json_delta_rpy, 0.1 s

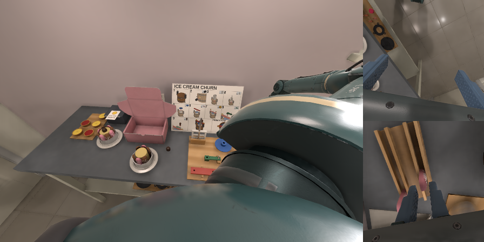R 129 -729 99, -1 0 -100, -88 47 1, 20. L 300 230 386, 0 0 -100, 0 100 0, 110. Base. Head -43 45. Camera 89 -56 581, 52 -49 -70, -69 -73 0

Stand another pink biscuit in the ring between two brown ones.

{"right": {"position": {"x": 0.0, "y": 0.0, "z": -3.7}}}
